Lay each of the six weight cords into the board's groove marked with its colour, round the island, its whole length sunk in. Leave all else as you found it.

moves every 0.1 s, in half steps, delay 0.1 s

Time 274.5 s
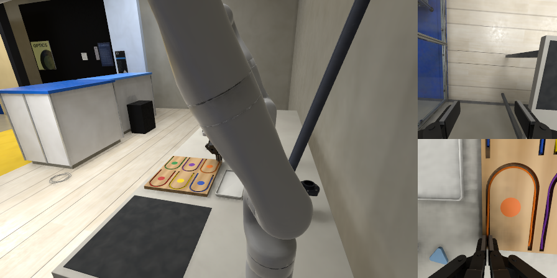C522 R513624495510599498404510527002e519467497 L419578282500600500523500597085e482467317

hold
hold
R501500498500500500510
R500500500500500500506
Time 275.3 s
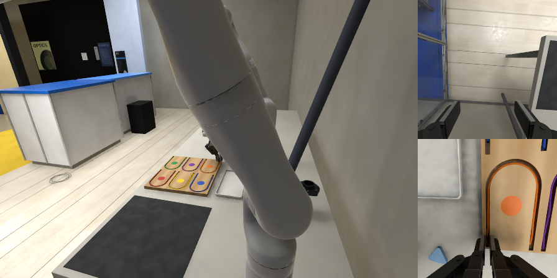C522 R513625495511599498404511527007e518467497 L419578282500600500523500597085e482467317

R495494493501500503493
R488490483500500504500
R475484470498500499500
R461482457495500491500
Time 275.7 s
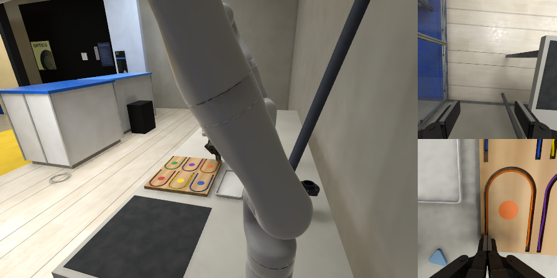C522 R512623493509600498404509528000e519466495 L419578282500600500523500597085e482467317

R448486446493500483500
R445494440493500479500
R438500435492500474500
R435506431492500472500
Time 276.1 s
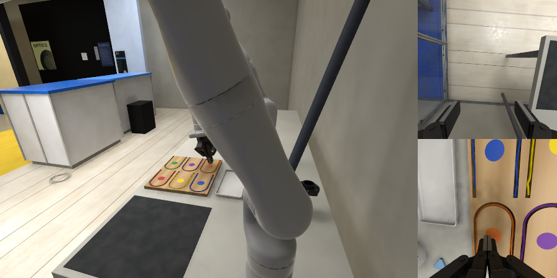C522 R500620481522597494406522527000e515469491 L419578282500600500523500597085e482467317

R439508433492500472500
R450508443492500474500
R461508457493500479500e438554486
R474508472494502484500
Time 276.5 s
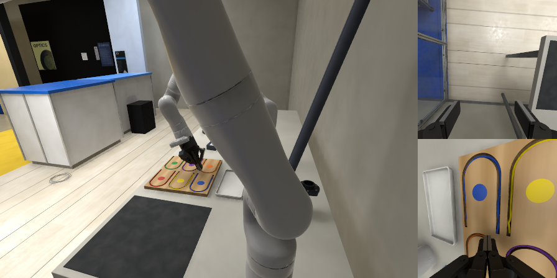C522 R488621468540591489413542525000e498480488 L419578282500600500523500597085e482467317

R485510486
R494514495499500497500
R498514499
R500514500
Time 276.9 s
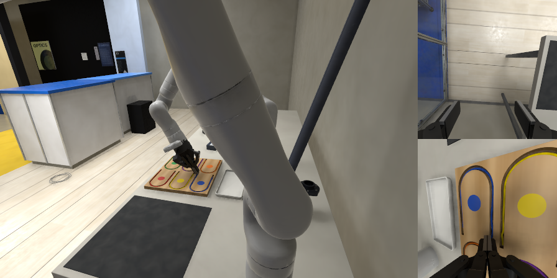C522 R485624465545588487415547525000e491487486 L419578282500600500523500597085e482467317

hold
hold
R500500500
hold
hold
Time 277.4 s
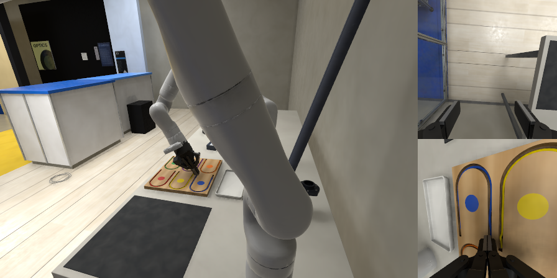C522 R485625465545588487415547525000e490488486 L419578282500600500523500597085e482467317

R500496500
R500490500501500503500
R500484500504500515500
R503480499508500530500
R504476500510500538500
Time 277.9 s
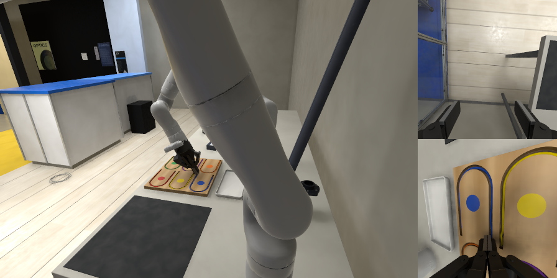C522 R485623465541590488413543525000e493485485 L419578282500600500523500597085e482467317

R504478500513500542500
R503484499513500542500
R504488497512500539500
R503492499507500528500
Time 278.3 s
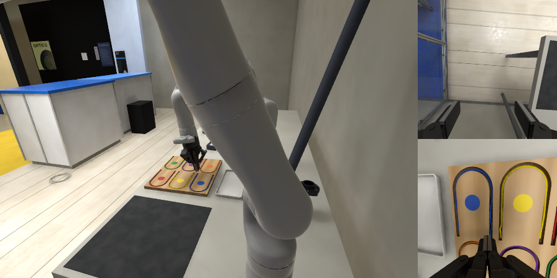C522 R486619465512599497405513528000e512471479 L419578282500600500523500597085e482467317

hold
hold
hold
R500500500502500501540
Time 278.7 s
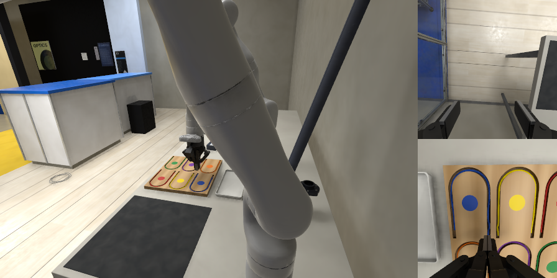C522 R486618465500600499404500528000e519467476 L419578282500600500523500597085e482467317

R500500500500500500540
R500500500500500500540
R500500500500500500540
R500500500500500500540
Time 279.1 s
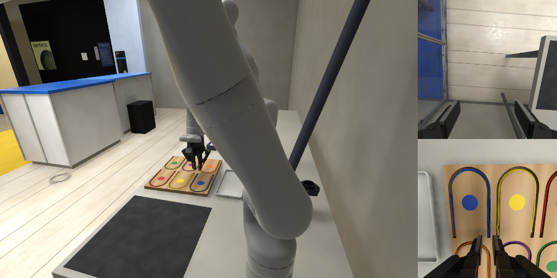C522 R486618465500600500404500528028e519467475 L419578282500600500523500597085e482467317

R500500500500500500537
hold
hold
hold
